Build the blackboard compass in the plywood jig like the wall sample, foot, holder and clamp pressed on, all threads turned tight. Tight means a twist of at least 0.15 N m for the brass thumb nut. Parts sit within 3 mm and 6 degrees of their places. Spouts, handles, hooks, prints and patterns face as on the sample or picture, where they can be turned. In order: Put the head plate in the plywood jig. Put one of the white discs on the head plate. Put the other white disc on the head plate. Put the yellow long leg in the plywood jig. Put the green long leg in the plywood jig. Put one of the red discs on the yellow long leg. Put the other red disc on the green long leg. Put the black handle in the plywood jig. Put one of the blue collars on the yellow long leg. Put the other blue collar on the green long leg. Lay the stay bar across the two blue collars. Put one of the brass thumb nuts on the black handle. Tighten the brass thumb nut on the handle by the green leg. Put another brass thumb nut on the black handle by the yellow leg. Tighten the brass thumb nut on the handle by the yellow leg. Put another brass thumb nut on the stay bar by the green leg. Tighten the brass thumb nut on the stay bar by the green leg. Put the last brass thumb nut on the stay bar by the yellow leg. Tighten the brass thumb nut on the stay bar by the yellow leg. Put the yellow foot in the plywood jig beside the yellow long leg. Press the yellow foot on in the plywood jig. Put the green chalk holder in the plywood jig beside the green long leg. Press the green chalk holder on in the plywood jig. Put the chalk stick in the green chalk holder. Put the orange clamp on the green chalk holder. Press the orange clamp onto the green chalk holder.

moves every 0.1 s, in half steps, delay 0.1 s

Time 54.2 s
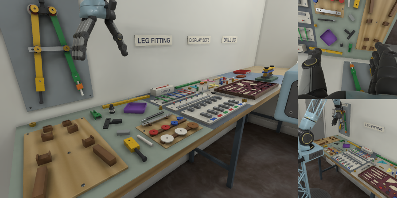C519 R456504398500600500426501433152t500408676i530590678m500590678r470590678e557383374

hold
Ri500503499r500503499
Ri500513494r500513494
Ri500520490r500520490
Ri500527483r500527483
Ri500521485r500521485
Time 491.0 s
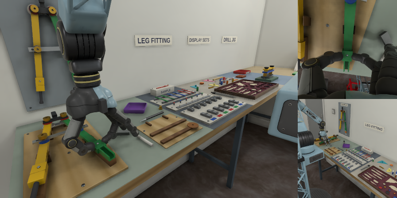C519 R460565342500600500570500572022t500476657i530611668m500521660r470609668e518420276

Ri500492504r500492505
Ri500492504r500492504
Ri500493503r500493504
Ri500493503r500494503
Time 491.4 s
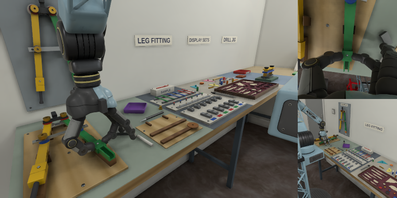C519 R460565342500600500570500572022t500476657i530600674m500521660r470599674e518420276

R500504500
R500510500
R500516500
R500520500
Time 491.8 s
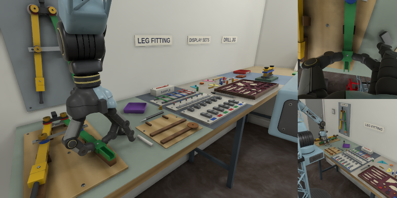C519 R460566342500600500570500572022t500476656i530595676m500522660r470595676e518420277

R500526500
R501530499
R501532499
R503534500
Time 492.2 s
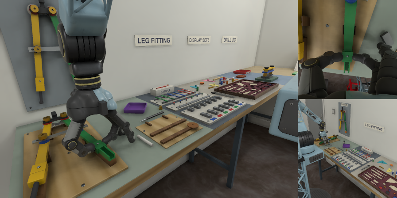C519 R460567342500600500570500572023t500476655i530595676m500522658r470595676e517421277

R503532500
Rt500518493m500470485
R501522499
R501516499
R501506499
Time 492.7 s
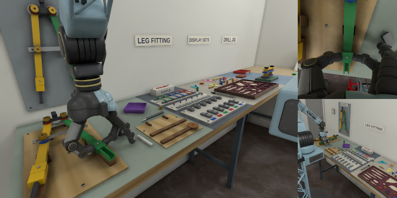C519 R460567342500600501570500572023t500476655i530595676m500522656r470595676e517421277

R501494499
R501488499
R500486500e504496496
Rm500469482
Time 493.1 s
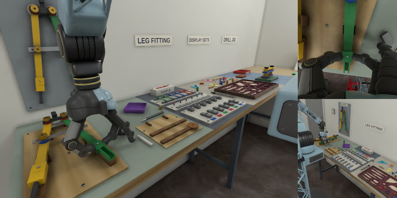C519 R460566342500600500570499572022t500476657i530595676m500522659r470595676e518420277

hold
hold
R501498499
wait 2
R501502499
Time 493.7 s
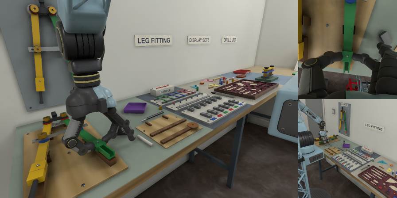C519 R460565342500600500570499572022t500476657i530595676m500521659r470595676e518420276

R501504499
R500506500
R500504500
hold
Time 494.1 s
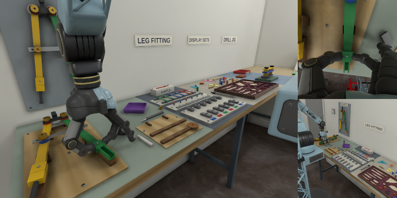C519 R460566342500600500570499572022t500476657i530595676m500521659r470595676e518421276

hold
Rt500514493m500476487
Rt500505498m500491497
Rt500499500m500499500
Rm500499500
Rt500499499m500500499
hold
Rt500498499m500502499
hold
R500498500t500498500m500501500
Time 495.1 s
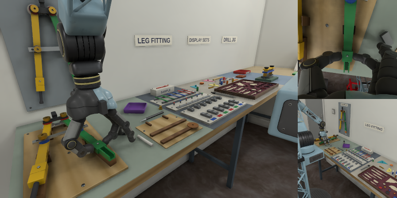C519 R460566342500600500570500572028t500473657i530595676m500524659r470595676e518421276

R500492500t500499500
R503482500
R504462501t500501500
R513448504500502500500t500500501i500511494r500511494
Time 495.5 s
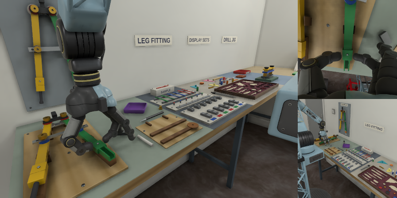C519 R460564342500600500570500572030t500472657i530595676m500525659r470595676e518419276

R540448511503504497500i500520489r500517491e537464491
R572458520504506496500i500520488m500501501r500520488e541464487
R596474524506506494500i500514490r500516489
R606490528506508491500i500511492r500511491
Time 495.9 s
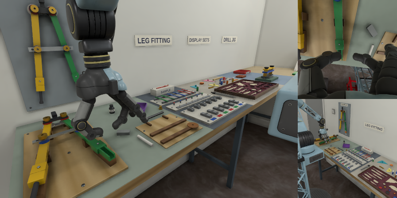C519 R470554344501600502572498569031t500472658i530614665m500525660r470614666e526412275

R604506528506508491500i500508494r500508493
R597516527506506491500i500505496e511492497
R577528522506504494500r500503497e497504497
R553536515504504496500i500503498
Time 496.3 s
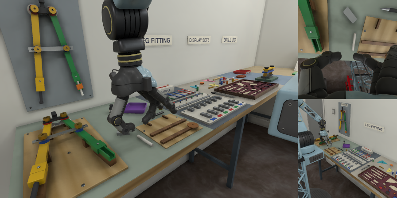C519 R491555350506600505575492566031t500472658i530622659m500526660r470623658e531407275

R527536507
R511526503i500502498
R504512501
hold
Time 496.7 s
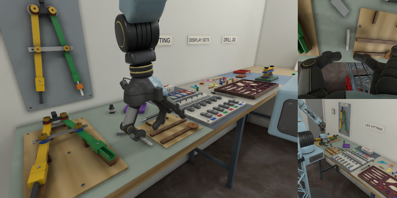C519 R496562351507600507576490565031t500472658i530625656m500526660r470624657e528409276

R500500500
hold
hold
hold
R501506501t500502500m500498500
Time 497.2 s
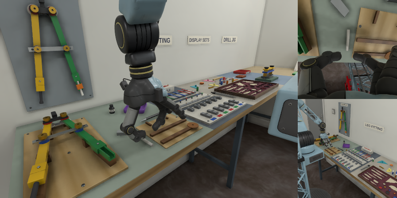C519 R496562351508599507576490565031t500472658i530625657m500526660r470624657e528409276

R500514503t500505500m500495500
R500526503
R500534503t500504500m500495500
R503538503t500503500
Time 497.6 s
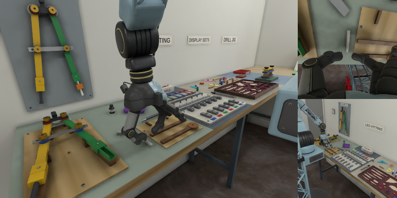C519 R496567352508599507576490565022t500476658i530625657m500521660r470624657e525412278

R503536503t500498500m500499500
R503528503t500503498i500497503m500493497r500498502e482520502
R503520500t500501500i500499500m500499500r500501500e489516497
Rt500501500m500498500r500501500e496508499
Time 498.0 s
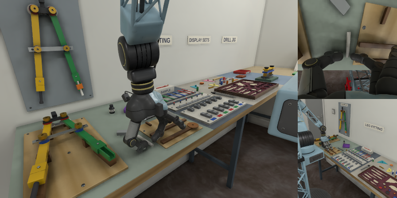C519 R496572352508599507576490565016t500477657i530624657m500517659r470624658e521415279

R501502501t500501501i500501499m500503502
Rt500501501i500503497m500502501
Ri500503497
Rt500502500i500504496m500498500
Rt500505500m500495500
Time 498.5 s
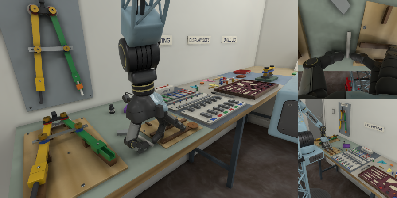C519 R497573352507600507576490565017t500479658i530620661m500518660r470624658e521416279

Rm500495500
Rt500504500m500495500
Rt500504500m500495500
R500500500m500495500
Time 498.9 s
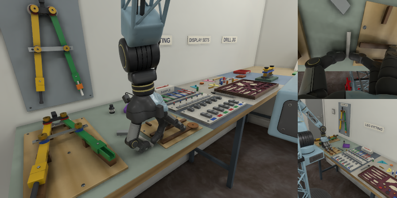C519 R497573352508599507576490565006t500483658i530620661m500513660r470624658e520416279

Rt500504500m500495500
Rt500500499i500504496m500498498
Rt500501498i500501499m500495496r500498502
Ri500499501r500495504
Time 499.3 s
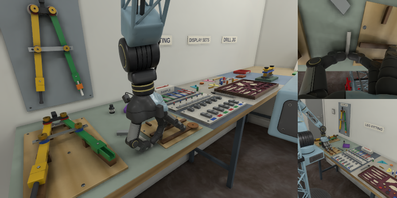C519 R497573352508599507576490565003t500485658i530620661m500511661r470624658e521416279

Rt500503499i500498502m500495498r500494505
R500492500i500498502r500495504
R500484500t500504499i500496503m500495498r500493505
R500468500t500504498i500495504m500494497r500493505
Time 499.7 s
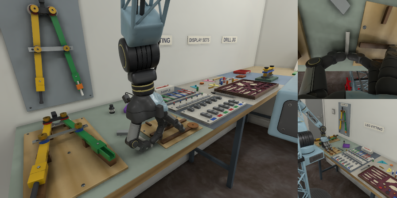C519 R497572352508599507576490565002t500485658i530617664m500510660r470617663e521415279

R499452499t500505497i500496503m500492496r500492505
R493434490500498500500i500497502r500492505
R483428478i500497502r500492505
R464436457501494499500i500497502r500492505
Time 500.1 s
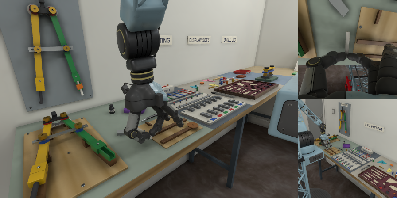C519 R496563351507600507575490565002t500485658i530611668m500510660r470608669e527410277

R450454437501492499500i500496502r500492504e539498446
R442476427500492500500e523512447
R444494431499492499500i500496502r500496502e511520455
R453508443499494499500i500494503r500496502
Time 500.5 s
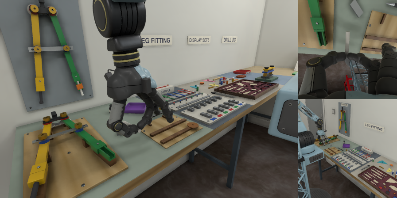C519 R487553340507599508572490568002t500485658i530606671m500510660r470599674e536408267

R464516457500496500500
R480518475499496501500i500494503
R493516490i500495502
R499510499
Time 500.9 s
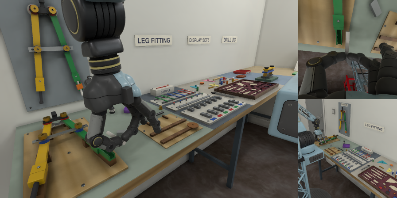C519 R479556331508599508570489571002t500485658i530600674m500510660r470595676e535412262

Ri500496502
hold
hold
hold
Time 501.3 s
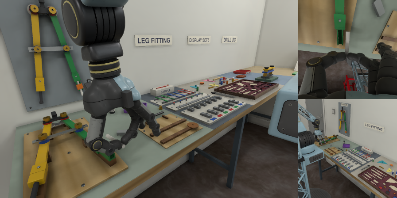C519 R479557331507599507569490571002t500485658i530595676m500510660r470595676e534412262

R497502494
R494506489
R490512482501500501500
R488516478
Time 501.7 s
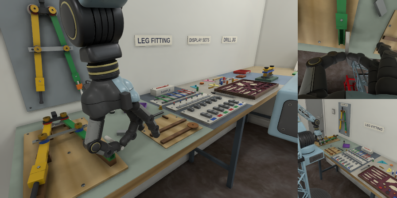C519 R478558329507599507570490571002t500485658i530595677m500510660r470595676e534413261

R490518482501500501500
R494520492
R500518500
R501516501
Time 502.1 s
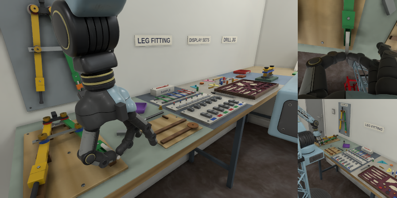C519 R476562326507599508570489571002t500485658i530594677m500510660r470595676e533416259

R500516500
R500516500
R497510503
R497504506
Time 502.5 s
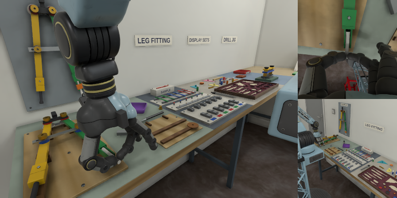C519 R476565326507599508570490571002t500485658i530594677m500510660r470595676e531417260

R496500504
hold
hold
R501500501
hold
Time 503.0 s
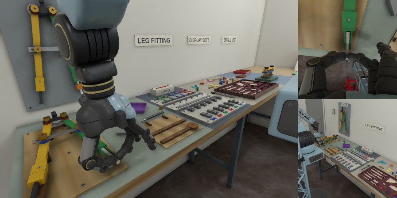C519 R476565327507599508570490571002t500485658i530594677m500510660r470595676e530418260

hold
Rt500503499m500496498
Rt500500499m500499500
Rt500499500m500501500
hold
Rt500499500m500502500
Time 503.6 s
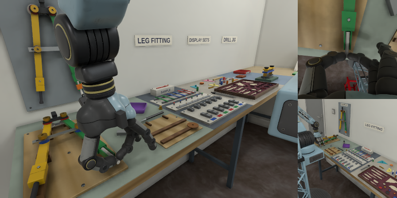C519 R476565327507599508570490571003t500484658i530594677m500510661r470595676e530418260

Rt500498500
Rt500495500i500502499m500505500r500502499
Rt500492500i500516491m500509500r500515492
Rt500489500i500519489m500512499r500519489
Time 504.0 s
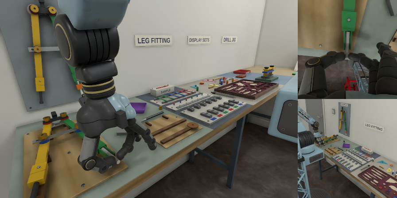C519 R476565327507599508570490571007t500482658i530595677m500513661r470595676e530418260

Rt500488501i500519488m500512499r500518489
Rt500491501i500515490m500510500r500515489
Rt500495500i500511491r500510492
Rt500499499i500507494r500506495
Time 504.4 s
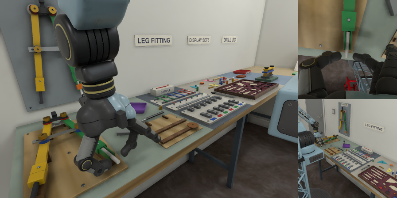C519 R476565327507599508570490571035t500469658i530619662m500527660r470620661e530418260

Rm500501500r500505496
hold
Rt500500501i500501499
R500494500r500502498
R500486500e507498493
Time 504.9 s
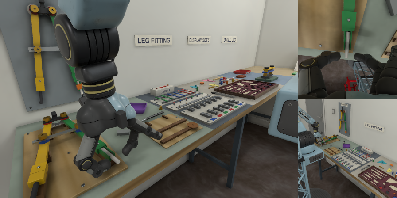C519 R476565327507599508570490571037t500469657i530624657m500529660r470623659e530418260

R501472501
R504454507
R516448527
R533454558500498500500
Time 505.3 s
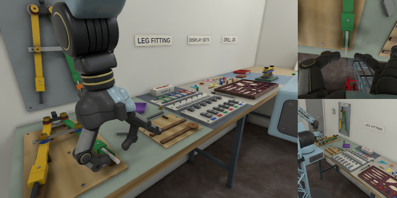C519 R476558328506599508570490571037t500469658i530624657m500529660r470623659e535413261

R551472588500496500500e499464550
R562486611500496500500e485470564
R569496621501496499500
R571500622501496499500
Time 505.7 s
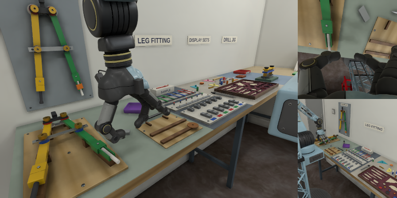C519 R485553343506600508568490573037t500469658i530624657m500529660r470623659e534407270

R572500624501496499500
R572500624500496500500e474480595
R572500624501496499500
R569498621501496499500
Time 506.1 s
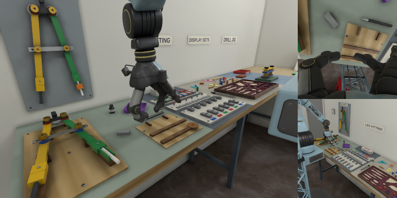C519 R500553368506600508566490575037t500469658i530624657m500529660r470623659e529402289

R568498616501496499500e477498589
R568500616e476506585
R567500612501496499500e480506589
R565500611e489502598
